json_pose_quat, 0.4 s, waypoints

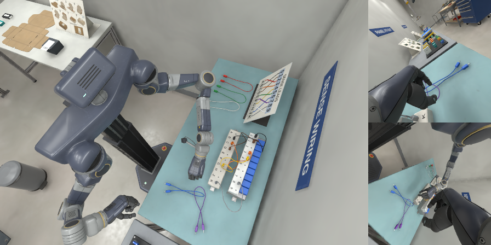R 281 -303 348, 56 10 -82, -18 98 0, 14, tips 15 26 124, 15 68 125, 6 43 74, -10 40 66, -22 39 59. L 407 -39 118, 2 -22 -98, -6 97 -22, 15, tips 15 -26 125, 15 -68 126, 6 -43 74, -10 -40 66, -22 -39 60. Base. Camera 574 -204 1222, -29 35 -89, 89 44 -12
{"right": {"position": [0.281, -0.303, 0.348], "rotation": [0.299, -0.085, 0.950, 0.026], "gripper": 0.014, "thumb": [0.015, 0.026, 0.124], "index": [0.015, 0.068, 0.125], "middle": [0.006, 0.043, 0.074], "ring": [-0.010, 0.040, 0.066], "little": [-0.022, 0.039, 0.059]}, "left": {"position": [0.407, -0.039, 0.118], "rotation": [0.006, -0.033, 0.993, -0.111], "gripper": 0.015, "thumb": [0.015, -0.026, 0.125], "index": [0.015, -0.068, 0.126], "middle": [0.006, -0.043, 0.074], "ring": [-0.010, -0.040, 0.066], "little": [-0.022, -0.039, 0.060]}, "base": [0.000, 0.000, 0.000]}

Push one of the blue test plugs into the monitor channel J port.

{"right": {"position": [0.281, -0.304, 0.347], "little": [-0.021, 0.039, 0.059]}, "left": {"position": [0.324, -0.129, 0.057], "rotation": [-0.224, -0.063, 0.972, -0.040], "index": [0.015, -0.068, 0.125], "little": [-0.021, -0.039, 0.060]}}
